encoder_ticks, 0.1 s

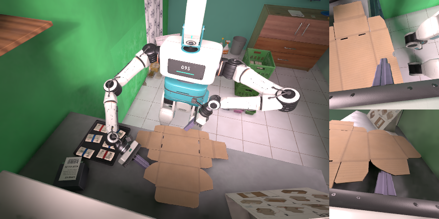R joints 67 30 -86 58 -35 47 -101, 612 -29 27, 17 88 -45, 98 -9 20, 0. L joints 101 52 -120 142 -115 47 9, 309 80 39, 15 -42 -89, -99 -6 -14, 0. Torso joints 312. Base. Camera 906 124 878, -63 -20 -75, -32 95 2
2814,2388,1075,2706,1655,2585,904,0,3202,2636,686,3666,745,2585,2148,0,312,0,0,2048

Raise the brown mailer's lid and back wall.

2815,2388,1075,2708,1654,2584,905,0,3106,2732,689,3674,514,2488,2169,0,312,0,0,2048
